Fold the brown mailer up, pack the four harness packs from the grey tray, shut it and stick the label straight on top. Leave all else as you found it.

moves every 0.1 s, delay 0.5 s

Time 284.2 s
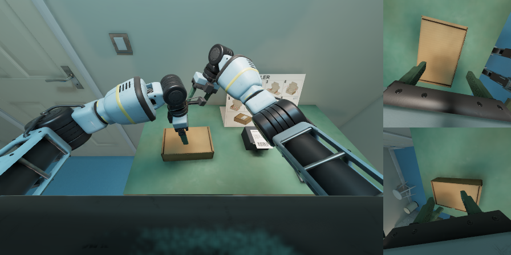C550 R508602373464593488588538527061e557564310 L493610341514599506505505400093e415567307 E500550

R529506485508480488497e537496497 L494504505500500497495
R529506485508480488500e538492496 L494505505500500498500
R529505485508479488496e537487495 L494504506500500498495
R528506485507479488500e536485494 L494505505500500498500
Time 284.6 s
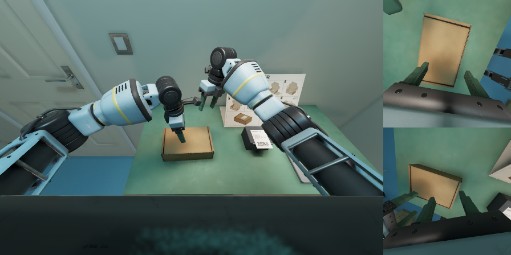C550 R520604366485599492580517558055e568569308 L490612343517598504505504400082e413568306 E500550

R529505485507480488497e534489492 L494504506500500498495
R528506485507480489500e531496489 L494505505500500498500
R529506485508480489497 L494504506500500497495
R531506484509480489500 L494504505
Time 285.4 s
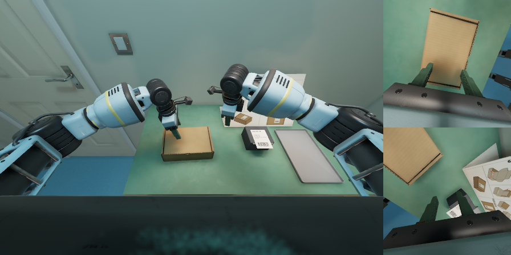C550 R545609353519596519528476593042e599563301 L485616348524597504506503400062e408571303 E500550

R540509472518494505500 L494505505500500497495
R539508473518495507500 L494505505500500497500
R539509474518495507497 L493505505500500498495
R538511476518495506500 L494504505500500498500
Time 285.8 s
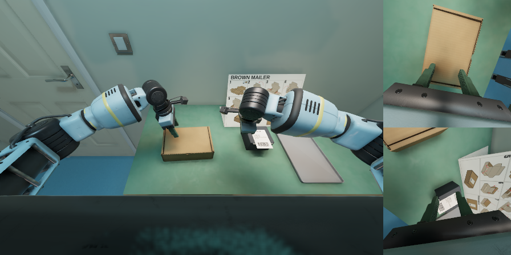C550 R559612345522590539504459591042e614564292 L482618350526596503505502400052e406572302 E500550

R535514480519496505494 L494504505500500498495
R524519490519497504500 L495504505500500498500
R515524499518498501500 L495504505
R509524503516499500500 L496504504499500499500
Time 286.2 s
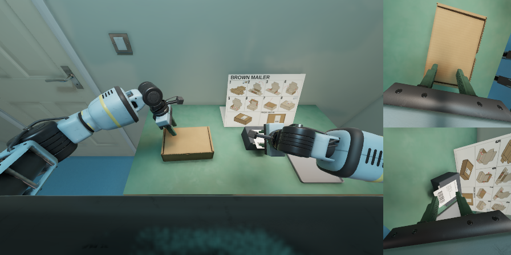C550 R579617332509575566499434575038e640561257 L479620352531595503505501400041e404573301 E500550

R504513503
R501503501503500500500
R500499500
hold
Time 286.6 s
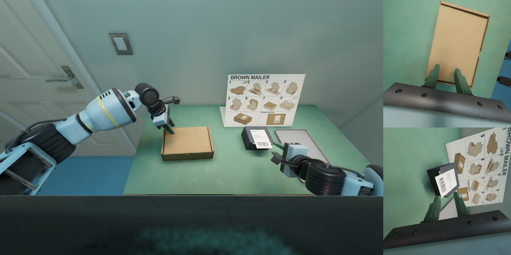C550 R590625326502554584500416554032e644558242 L477622355533594503505501400036e403574300 E500550

R499502503500500500497
R494509511
R490514518e493515519
R492513519
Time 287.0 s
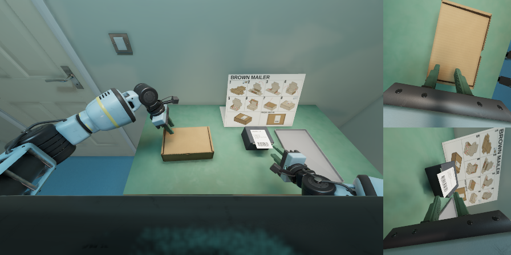C550 R591628327501547588500412547032e644560242 L477622355534594502505500400036e403574300 E500550

R496508519
R498505517
R500501515500500500491
R500499508
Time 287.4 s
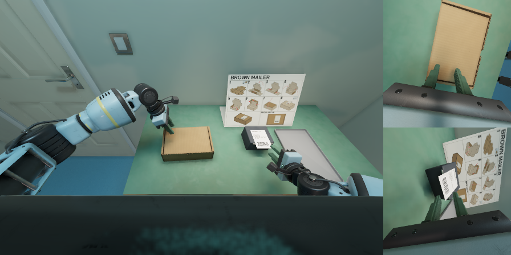C550 R589631330501547588500412547029e643562244 L477622355534594502505500400036e403574300 E500550

R500498502500500500481
R499497499
R500496499500500500471
R500496500
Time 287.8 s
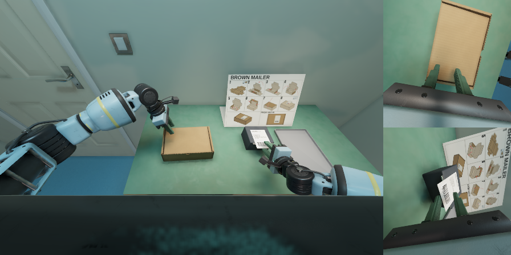C550 R587635338501547588500412547029e640567251 L477623355534594502505500400036e403574300 E500550

hold
R500498501
hold
hold
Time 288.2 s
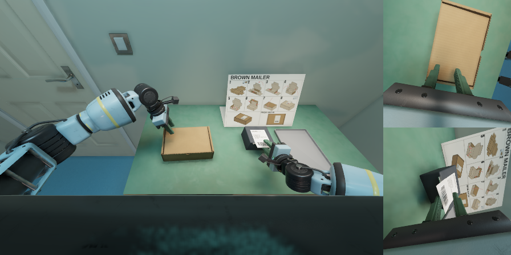C550 R587634339501547588500412547020e640568251 L477623355534594502505500400036e403574300 E500550

hold
hold
R501492502493500500500
R501484505486500500500
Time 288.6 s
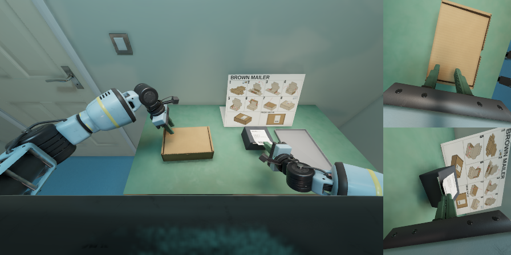C550 R587633339501547588500412547000e640567251 L477622355534594502505500400036e403574300 E500550

R500480508484500500500
R499482511484500500500
R499481513484500501500
R499481513485500501500
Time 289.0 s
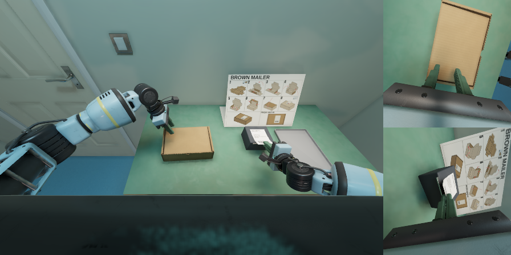C550 R587633339501548588500412548000e640567251 L477623355534594502505500400036e403574300 E500550

R499481513487499500500
R499480513489499500500
R499476512491500501500
R496473512494500501500
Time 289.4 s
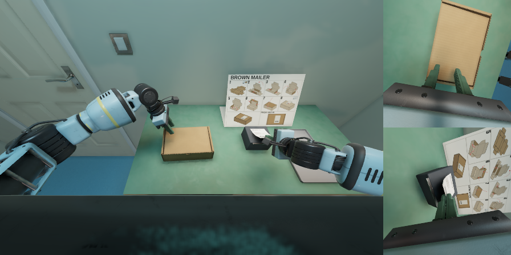C550 R588624343501567574500426567000e641560254 L477623355534594502505500400036e403574300 E500550

R482478511e492493520
R466485509500499499500
R455492508501499499500
R450497507502499500500
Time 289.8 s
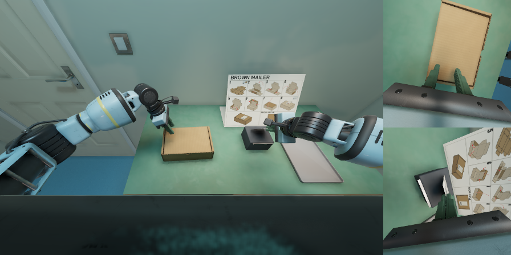C550 R587614350500581559500441581000e639555262 L477623355534594502505500400036e403574300 E500550

R448500506502498500500
R448500506502498500500
R448500506502499500500e468505534
R448500505502499500500
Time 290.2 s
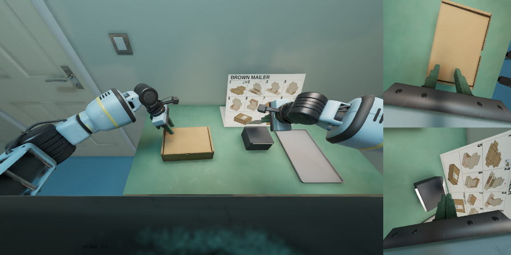C550 R577606353500582558499442582000e636554269 L477622355534594502505500400036e403574299 E500550

R447501502503498500500
R448503497505498500500
R450505491508499501500
R451507486509500501500
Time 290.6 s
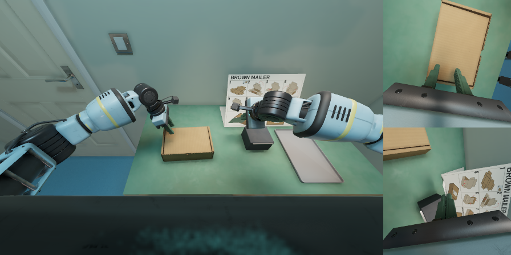C550 R555606356499580560497440580000e624558284 L477622355534594502505500400036e403574299 E500550

R452508483510500500500
R452508482510500500500e458515513
R453509481511500501500e457516510
R457512481512500501500e458519506
